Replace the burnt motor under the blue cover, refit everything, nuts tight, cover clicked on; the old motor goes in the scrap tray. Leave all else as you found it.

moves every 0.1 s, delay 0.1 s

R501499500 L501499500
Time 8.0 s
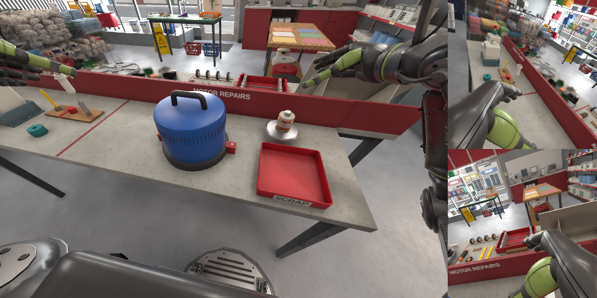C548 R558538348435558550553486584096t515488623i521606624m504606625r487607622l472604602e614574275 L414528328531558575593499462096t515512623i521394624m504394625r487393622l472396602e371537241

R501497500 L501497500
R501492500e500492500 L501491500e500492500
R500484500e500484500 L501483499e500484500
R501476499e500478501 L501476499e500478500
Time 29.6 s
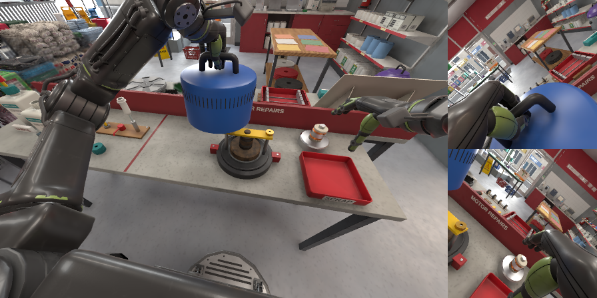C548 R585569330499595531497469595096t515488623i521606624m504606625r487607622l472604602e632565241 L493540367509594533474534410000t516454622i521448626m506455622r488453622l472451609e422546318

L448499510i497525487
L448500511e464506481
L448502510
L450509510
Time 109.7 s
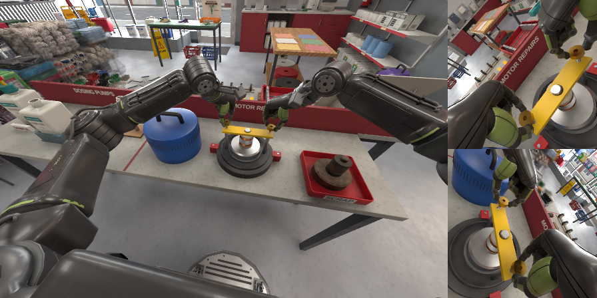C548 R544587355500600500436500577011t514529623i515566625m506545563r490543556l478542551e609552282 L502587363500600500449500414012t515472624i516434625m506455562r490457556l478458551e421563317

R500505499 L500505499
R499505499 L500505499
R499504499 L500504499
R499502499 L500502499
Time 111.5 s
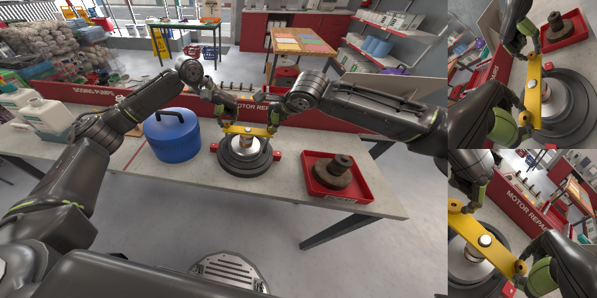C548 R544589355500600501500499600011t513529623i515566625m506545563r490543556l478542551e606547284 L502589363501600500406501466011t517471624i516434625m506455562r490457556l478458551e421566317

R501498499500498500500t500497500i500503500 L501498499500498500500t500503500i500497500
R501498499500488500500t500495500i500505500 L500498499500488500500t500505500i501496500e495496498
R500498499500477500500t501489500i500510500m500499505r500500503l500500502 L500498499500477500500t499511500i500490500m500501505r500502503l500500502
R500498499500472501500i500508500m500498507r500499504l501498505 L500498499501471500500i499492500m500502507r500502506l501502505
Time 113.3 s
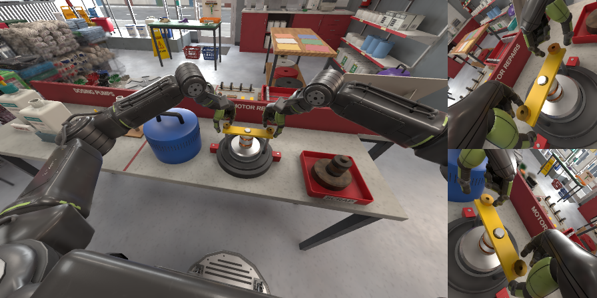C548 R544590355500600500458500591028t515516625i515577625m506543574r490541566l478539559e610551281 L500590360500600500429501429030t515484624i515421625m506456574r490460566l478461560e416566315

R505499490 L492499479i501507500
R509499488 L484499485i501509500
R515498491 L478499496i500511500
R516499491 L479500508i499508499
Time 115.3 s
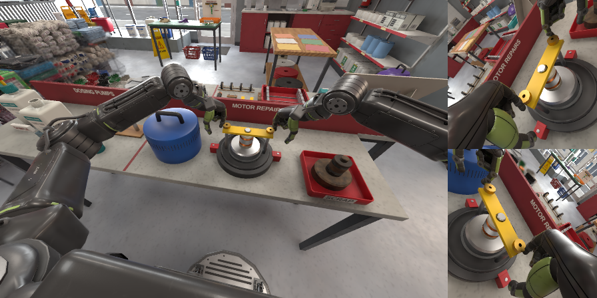C548 R552590347500600501459499591032t515516625i513584625m506543574r490541566l478539559e617551273 L493590359500600500429500430024t515484624i516431625m506456574r490460566l478461560e409566311

R477499490i502493500 L522499502i498489501
R479500503e488496514 L521499491i499489501
R486500513 L517499480i500494500
R496499517i500503501 L505499477i502500500
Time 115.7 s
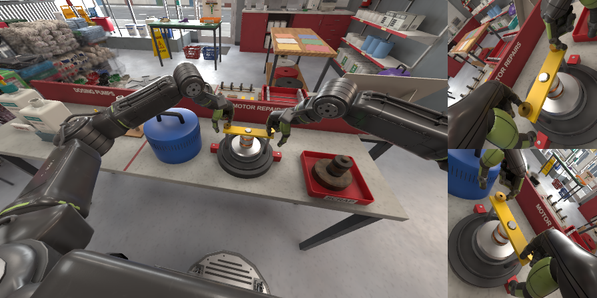C548 R545591344500600500458500591026t515516625i515572625m506543574r490541566l478539559e616551275 L499591361500600500430500429031t515483624i513419625m506456574r490460566l478461560e416566314

R505499518i500505501 L493499478i502505500
R514499515i499508501 L484499486i502509500
R524499508i498510501 L479500497i501511500
R526500497 L481500509i499510500
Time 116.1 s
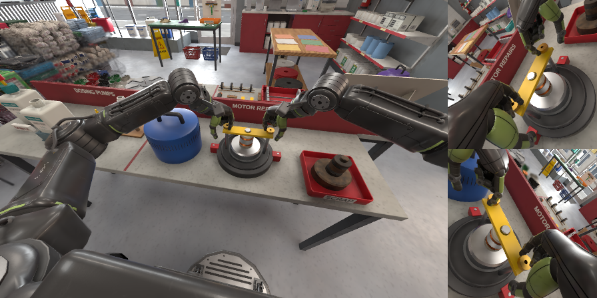C548 R546590352500600500457500590030t515517625i517581626m506543574r490541566l478539559e612551280 L497591353501600500428501430031t515484624i517418626m506456574r490460566l478461560e412567313

R519501485i497495499 L487500517i498505500
R508500478i498492499 L498499519i498501500
R497500477i500489499 L508499517i498497500
R486499482i502489500 L516499511i498493500
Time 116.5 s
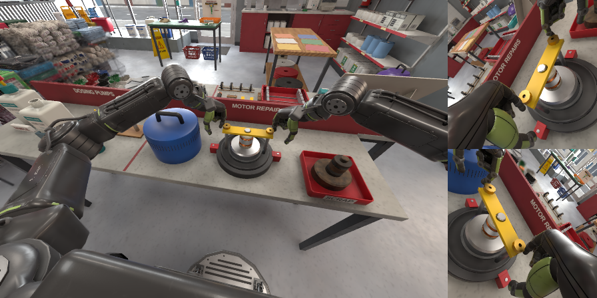C548 R552591347500600501459500591032t515516625i513584625m506543574r490541566l478539559e617552273 L493591359500600500429500430024t515483624i516432625m506456574r490460566l478461560e409567311

R477500490i502492500 L522499501i499489501
R479500502e488496514 L523499498i500489501e518496509
R486500512i501501500 L521499501i501494500
R496499517i500504501 L513498504i501499500
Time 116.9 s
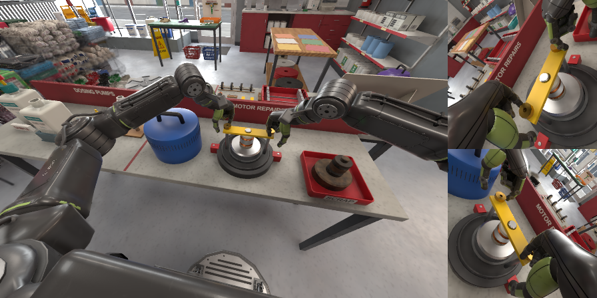C548 R545591344500600500458500591025t515516625i515571625m506543574r490541566l478539559e616551275 L500591362500600500429500429030t515483624i513420625m506456574r490460566l478461560e416566315

R505500519i499506501 Li501502500
R508499519i498509501 L501499501
R506499519i497509501 Li500503500
R500500512i498503500
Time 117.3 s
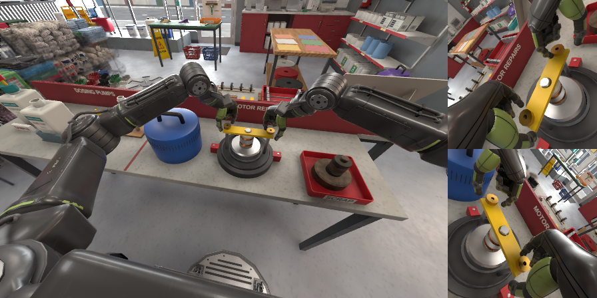C548 R544591352500600500458500591028t515517625i516577626m506543574r490541566l478539559e612551280 L502591364500600500429500430030t515484624i515421625m506456574r490460566l478461560e419566317

Ri500500499 L501499498
Ri500498500
hold
hold
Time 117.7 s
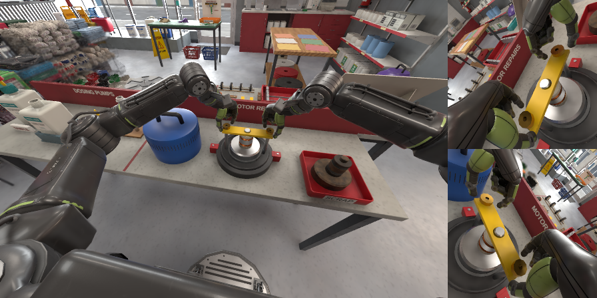C548 R544591355500600500458500591029t515517625i515578625m506543574r490541566l478539559e610551281 L502591363500600500429500430029t515484624i515423625m506456574r490460566l478461560e419565316

hold
R500500500 L495500495
L492500489
R500499499 L495499483
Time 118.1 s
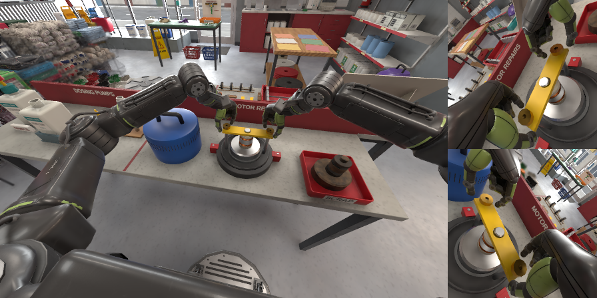C548 R544591355500600500458500591029t515517625i515578626m506543574r490541566l478539559e609551281 L501591362500600500429500430029t515484624i515423625m506456574r490460566l478461560e418566316

R500498498 L499499480
R503498493 L495499479499500501500i501504500
R506499488 L487499482i502508500
R512499489 L480499491i501510500
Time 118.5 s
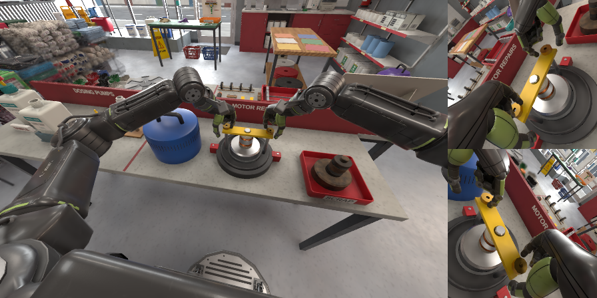C548 R545591353500600500458500591029t515517625i515578626m506543574r490541566l478539559e610551280 L499591354500600500429500430032t515484624i515416626m506456574r490460566l478461560e414566314

R517499492 L477500501i500510499
R517500489i501495499 L482500513i498506499
R511500482i501492499 L492500519i498501500
R501500478i502490499 L505499518i499497500
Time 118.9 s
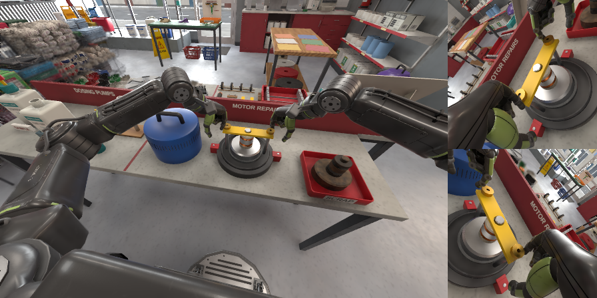C548 R551591350500600501458499591032t515516625i513584625m506543574r490541566l478539559e616552275 L492592356500600500429500429026t515484624i516428625m506456574r490460566l478461560e409566311

R491499478i503489500 L514498514
R481499486i503492500e496497505 L519498505i500492501
R478500498e490495512 L519498498i500492501
R483500510i500502500 L507499501i501495501
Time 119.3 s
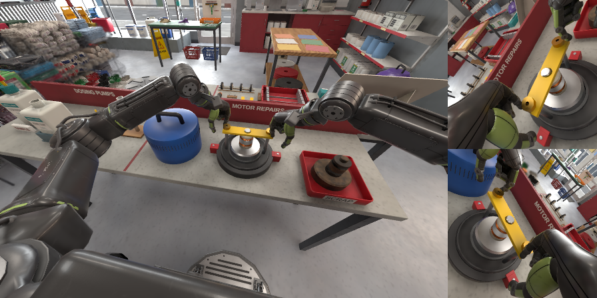C548 R547592343500600501458500591026t515516625i516573625m506543574r490541566l478539559e618552273 L497592362500600499430499429029t515483624i513422625m506456574r490460566l478461560e414567314

R490500516i499504501 L492499506i502499500
R500498518i499507501 L492498501i501501500
R506498517500500500500i498508501 L502499492i500502500
R501499507i497508500 L510500487i500503500
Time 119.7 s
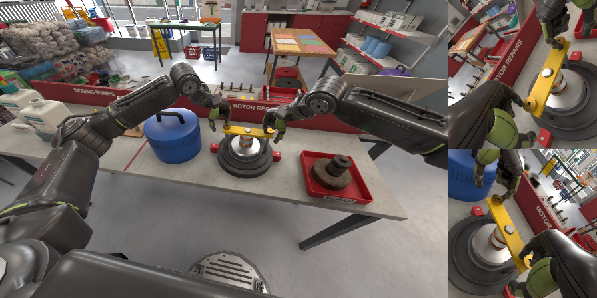C548 R543591349500600500457500591025t515517625i517572625m506543574r490541566l478539559e612551279 L496591363500600500429500429030t515483624i515420625m506456574r490460566l478461560e414566314

R493500494i497504500 L513499485
R496499491i499501500 L508499479i502505500
R508498496i501498500 L501499476i503509500
R515498502 L505499481i503514500e499499500
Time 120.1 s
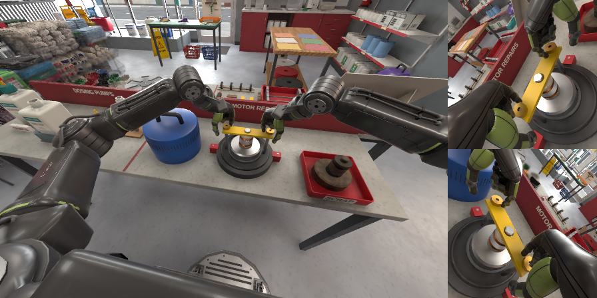C548 R542592349500600500458500591030t515517625i514580626m506543574r490541566l478539559e611551279 L499591357500600500429500429034t515484624i514413625m506456574r490460566l478461560e414567313

R517498504 L511499493i501516499e509496505
R520499499i499493499 L511499516i500509499
R522499494i498489499 L505499532i499499500
R520499500i499484499 L488499526i499495500
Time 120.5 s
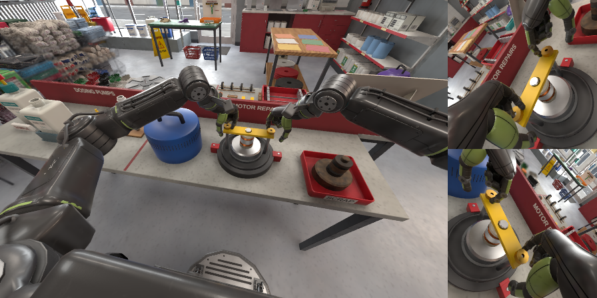C548 R548591350500600500457500590034t515517625i516589626m506543574r490541566l478539559e615551277 L503591357500600500429500429026t515484624i516428625m506456574r490460566l478461560e418565315

R511499508i501481499 L474498512i498495500
R488498514e487496514 L480498497
R468499512i500502501 L496499490
R468499495i500505501 L508500487
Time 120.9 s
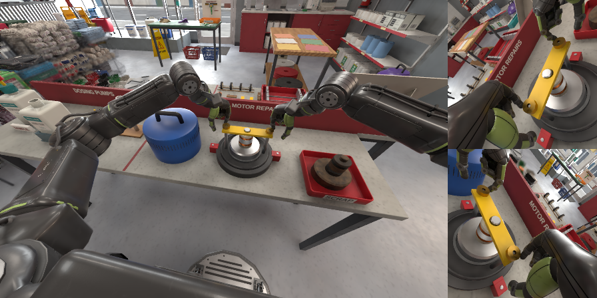C548 R550591353499600500458500591026t515516625i515572624m506543574r490541566l478539559e613551277 L496591363500600500429500429029t515483624i515423625m506456574r490460566l478461560e413565314

R478499479i500504501 L512499485i501502500
R497498482 L507498479i502505500
R510498493i500501500 L502498475i503509501
R516498501 L507499481i504515501
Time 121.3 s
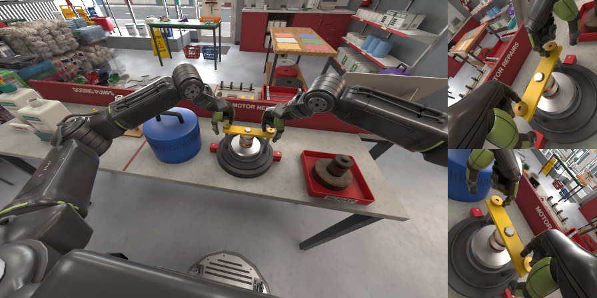C548 R542591349500600500458500591028t515517625i515577626m506543574r490541566l478539559e612550279 L499590357500600500430500429034t515483624i513411625m506456574r490460566l478461560e414565313

R516499505 L512500490i502519500
R514500506i498494500 L511500497
Ri498491499 Li499500500
Ri499489499 Li499495500
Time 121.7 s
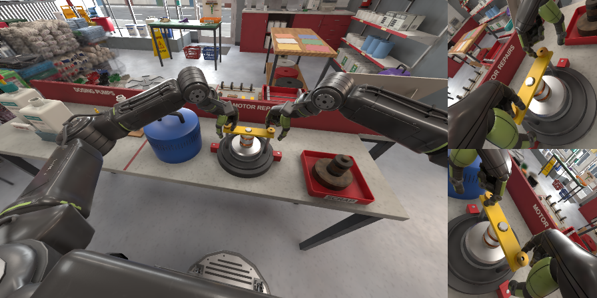C548 R547590351500600500458500591032t515517625i515584626m506543574r490541566l478539559e614550278 L503591353500600500429500429026t515484624i516428625m506456574r490460566l478461560e417566315

Ri500489499 Li499495500
Ri500488499 L500498498
Ri501487499
Ri501486499 L500498498
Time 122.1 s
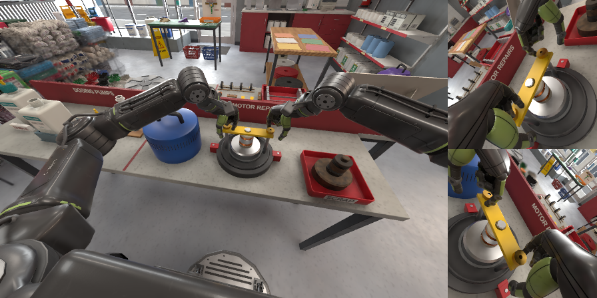C548 R547590351500600500458500591031t515516625i513583625m506543574r490541566l478539559e613550277 L503591353500600499429499429028t515483624i515423625m506456574r490460566l478461560e416566315

Ri502486499 L501498498
Ri502485499 L501498498
Ri503484499
hold
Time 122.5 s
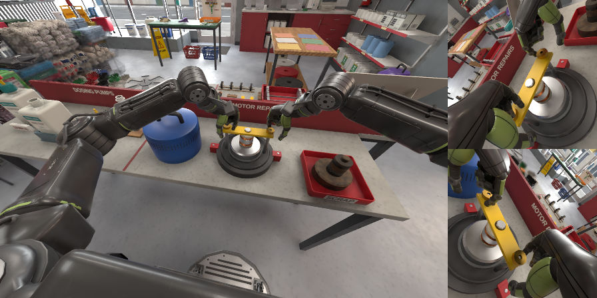C548 R547590351500600500458500591031t515516625i513582625m506543574r490541566l478539559e613550277 L503590353500600499429499429028t515483624i515423625m506456574r490460566l478461560e417566315

Ri503483498
R504500493i503482498 L500498508
R511500487 L500499526e509496504
R515500490i503480497 L493499530
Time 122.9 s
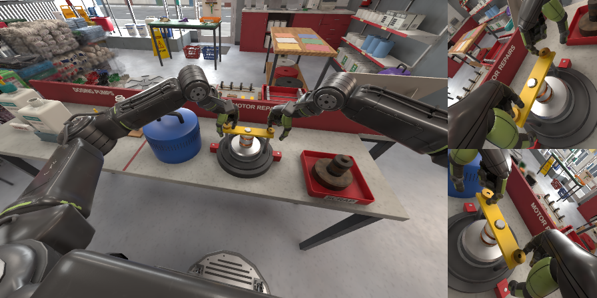C548 R549590351500600501458499591031t515516625i514583626m506543574r490541566l478539559e614550276 L503590356500600499429499429028t515483624i515423625m506456574r490460566l478461560e417566315

R513500501i504478497 L479498518
R497499511 L476498503
R476499516i499506502 L489499494
R467500506i498514503 L503500489
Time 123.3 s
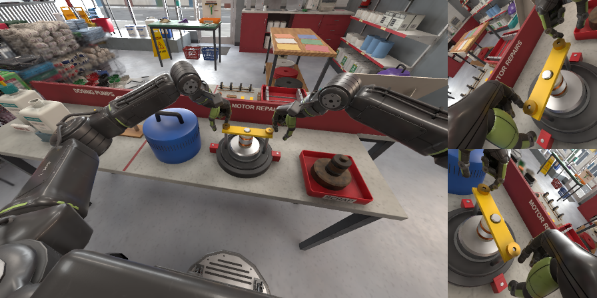C548 R552591352500600500458500591021t515516625i517562623m506543574r490541566l478539559e614551276 L496591363500600500429499429029t515483624i515423625m506456574r490460566l478461560e414565314

R467499485i498518503 L511500486
R481499476i500510500 L508499481i501504500
R502497486i500504500e507497493 L501498475i502507500
R514498498i500499500 L502499478i502512500
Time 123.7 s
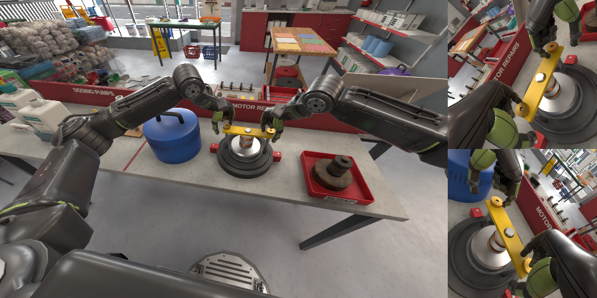C548 R542591349500600500458500591029t515517625i515579625m506543574r490541566l478539559e611551279 L499591357500600500429500429035t515483624i514411625m506456574r490460566l478461560e415566314

R517499505i500498500 L510499487i502519500
R519500504i499496500 L513500505i500515499
R522500496i498492499 L510500527i500502500
R522500496i498488499 L497500531i499496500
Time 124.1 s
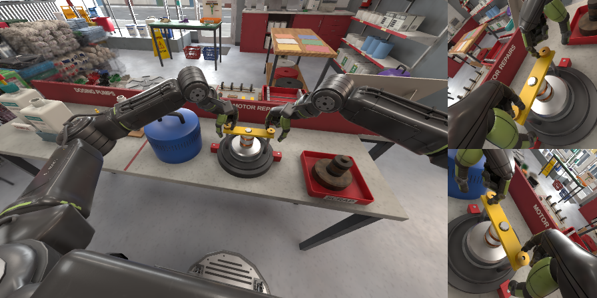C548 R548591350500600500457500590034t515516625i516588626m506543574r490541566l478539559e614551277 L503591356500600500429500430026t515484624i516429625m506456574r490460566l478461560e417566315

R518500504i499482499 L478498519i499494500
R499499511i501485499 L476497503
R476498515i501498500 L489498492
R466499505i501503501 L503500488
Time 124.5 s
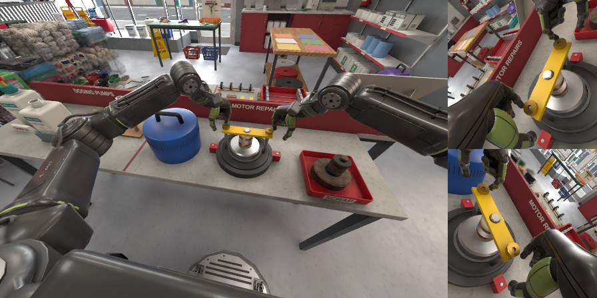C548 R550591353499600500458500591026t515516625i515572624m506543574r490541566l478539559e614551276 L496591363500600500429500429029t515483624i515422625m506456574r490460566l478461560e414566314

R472500486i500505501e493495507 L510500486e503498502
R488499478 L510500481i501505500e501497501
R504498486 L504498475i502508501
R514497498 L505498477i503513501
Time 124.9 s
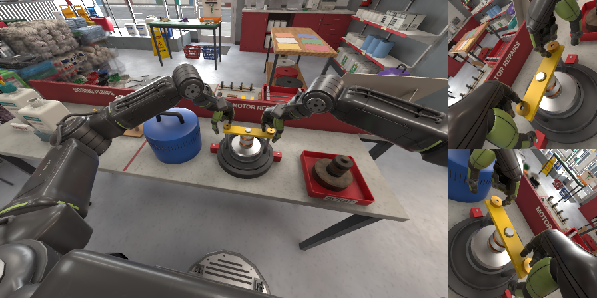C548 R542591349500600500458500591028t515517625i515577625m506543574r490541566l478539559e611550279 L499591358500600500430500429033t515483624i512413625m506456574r490460566l478461560e414565313

R516498504 L511499485i503520500
R519499503i499496500 L513500502i502519499
R522500496 L512500522i500503499
R523501496i499488499 L507500527i499496500
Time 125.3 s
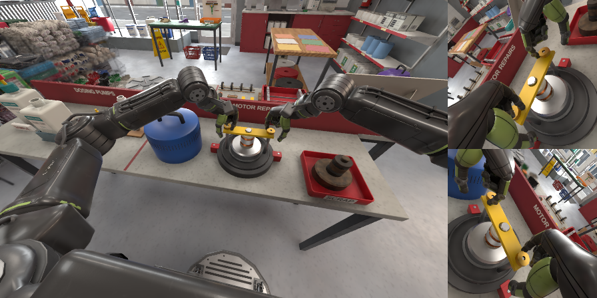C548 R548591350500600500457500590034t515517625i516588626m506543574r490541566l478539559e614550277 L503591356500600500429500429026t515484624i516429625m506456574r490460566l478461560e417565315

R519501504i499482499 L500498518i499494500
R503499512i501482499 L496497507501492500500
R482498516i500497500 L496498502501478500500
R473499512i500503501 L497499500500469500500
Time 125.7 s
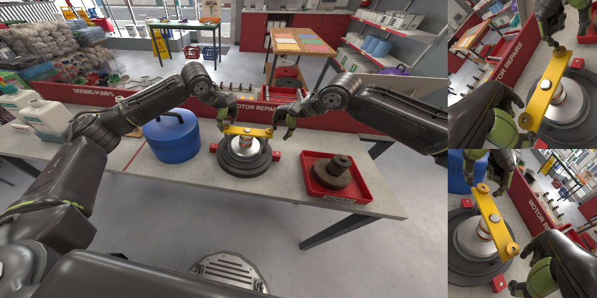C548 R551591354499600500458500591026t515516625i515572625m506543574r490541566l478539559e614551276 L502591363499600499436499423028t515483624i515424625m506456574r490460566l478461560e419565317

R479500504i500505501 L499499500500466499500
R490499499500496500500i500503500 L500500499500465500500
R497498497501489500500 L502499498500464501500
R500498498501488500500 L502498498501472501500e520494506
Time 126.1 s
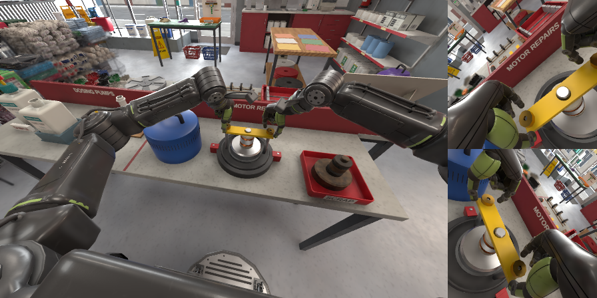C548 R544591355500600499454501589028t515517625i515577625m506543574r490541566l478539559e610551281 L502591363500600499481499402028t515483624i515423625m506456574r490460566l478461560e425564318

R501499499500493500500 L501498499501487500500
R499499499 L499499499500497500500
R498499499
hold
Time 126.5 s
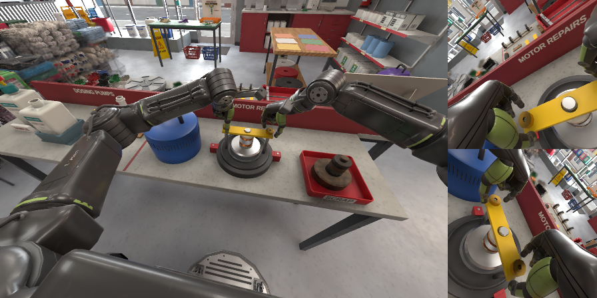C548 R544591355500600500446500584028t515517625i515577625m506543574r490541566l478539559e609552281 L502591363500600500500500400028t515483624i515423625m506456574r490460566l478461560e430563320

hold
hold
L500500500
hold
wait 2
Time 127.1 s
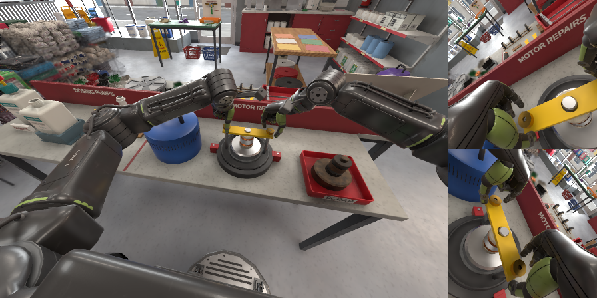C548 R544591355500600500446500584028t515517625i515577625m506543574r490541566l478539559e609552281 L502591363500600500500500400028t515483624i515423625m506456574r490460566l478461560e430563320

R500498499500497500500t500503500i500498500 L499499499500487500500t500497500i500501500
R500498499501494501500t501508499i501493499m500500498r500500499l501500499 L499499499500475500500t500492499i500506500m500500499r500500499l501500499
R500499499501495501500t500503500i500498500m500501500r500499500l501500500 L500498499501481500500t500498500i500501500m500500501r500500501l501500500
Rt500508499i501493499m500500499r500500499l500500499 Lt500493499i500506499m500500499r500500499l500500499
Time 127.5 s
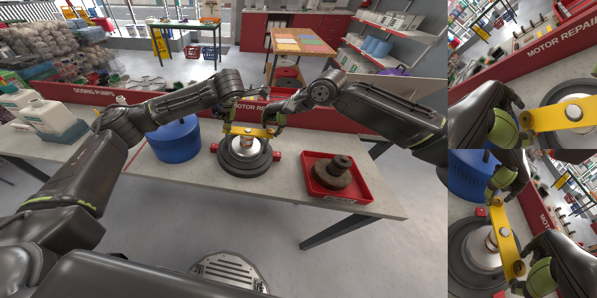C548 R544591355500600500442499581022t516521624i515573625m506543573r490541566l479539559e610553281 L502591363500600500521500402022t515479624i515426625m506456574r490460565l479461559e435563321

Rt499498500i499501500m500500501r500500501l500500501 L498498499500499500500t500502501i500499501m500500501r500500501l500500501
hold
hold
Ri500501501
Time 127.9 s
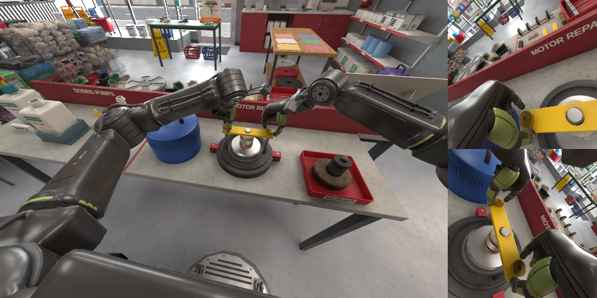C548 R544591355499600501441499581022t515521624i515573625m506543574r490540566l479539560e610553281 L502591363500600500524500403023t515480625i515426626m506457574r490460566l479461560e436563321

hold
hold
R499499498
Re499497501
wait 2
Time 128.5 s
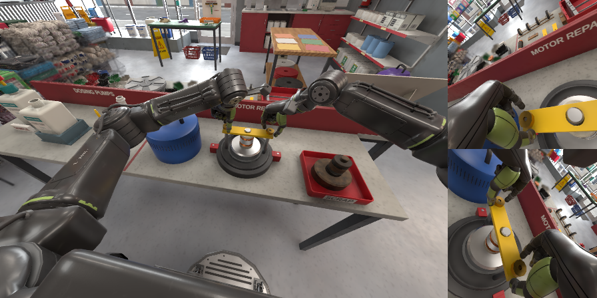C548 R544591355499600500441499581023t515520624i515574626m506543574r490540566l479539560e610553281 L502591363500600500523500403024t515480625i515426626m506456575r490460566l479461560e436563321

hold
hold
Rt500511501i500488500 Lt500488500i500513500
Rt501508499i501491498m500500499r500500499l500500499 Lt500491498i500510498m500500499r500500499l500500499
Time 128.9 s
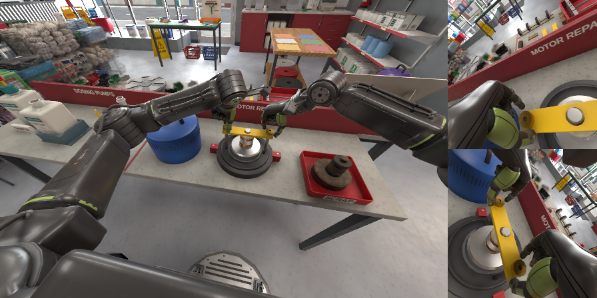C548 R544592355499600501441499581023t515520624i515574626m506543574r490540566l479539560e610553281 L502592363500600500523500403023t515480625i515426626m506456575r490460566l479461560e436563321

Rt500503500i500495499m500500501 Lt500495499i500505499m500500499r500500499
Rt500504499i500495499 Lt500493498i500508498
Rt501518495i502482495m500500498r500500498l500500499 Lt502479494i503521494m500500498r500500498l500500498
Rt503530489i505470489r500500497l501500497 Lt503467488i505531487m500500497r500500497l501500497
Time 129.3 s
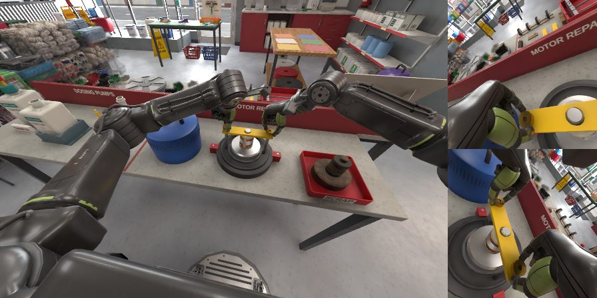C548 R544592355499600500441499581014t515526624i515567625m506543575r490540566l479539559e610553281 L502592363500600500523500403014t515474624i515434625m506456574r490460565l479461559e436563321

Rt504535486i506466485m500500497 Lt503465486i506533485m500500497r500500497
Rt504534486m500500497r500500497 Lm500500497r500500497l501499497
Rm500500497r500500497l501500498 Lm500500497r500500497
Rm500500497l500500498 Lm500500497l500500498
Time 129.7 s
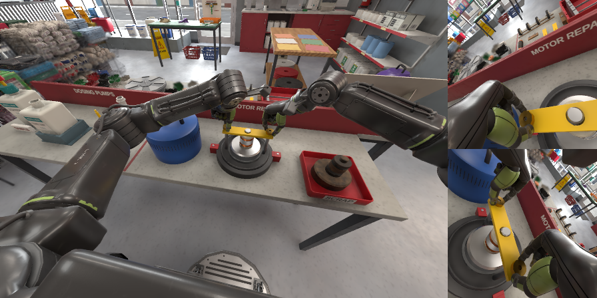C548 R544592355499600501441499581010t515528624i516564625m506543571r490540562l479539556e610553281 L502592363500600500524500403011t516472624i516436625m506456570r490460562l479460556e436563321

Rm500500497r500500497l500500498 Lm500500497r500499497l500500498
Rm500500497l500500498
Rm500500497r500501497l500501498 Lm500500497r500499497l500499498
hold
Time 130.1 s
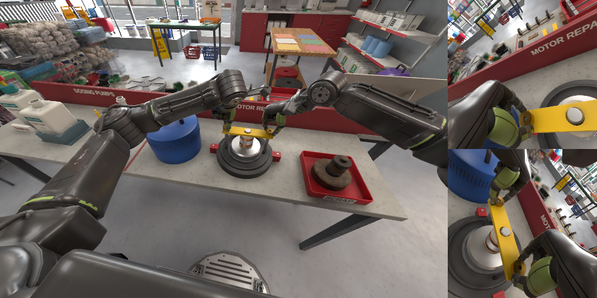C548 R544592355499600501441499581010t515528624i516564625m507543567r490540559l479539554e610553281 L502592363500600500524500403011t515472624i516436625m506456567r490459559l479460553e436563321

Rm500500497l500501498
R499499499500503500500m500501498r499501499l500501499 L500498499500503500500m500499498r500499499l500499499
R499499499500510500500 L499498499500510500500
R500499499500516499500 L499498499500516500500
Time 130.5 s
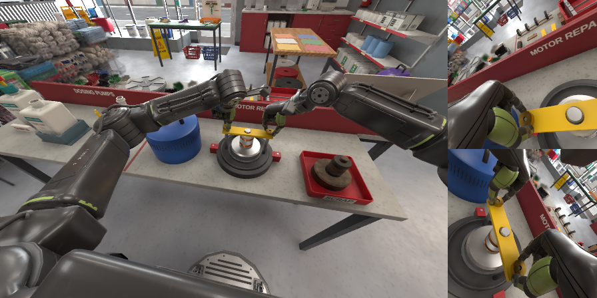C548 R544592355499600501444499583011t514528624i516564625m507544563r490541557l478541552e610552281 L502592363500600500520500402011t515472624i516436625m507456564r490458557l478459552e435563321

R500499499500518499500m500501499r500501499l500501499 L499498499500519500500r499499499
R500499499500518500500 L499498499500519499500
R500499499500519500500t509533486r500501499 L499498499500519499500
R500498499500517500500e495493504 L500498499501517500500
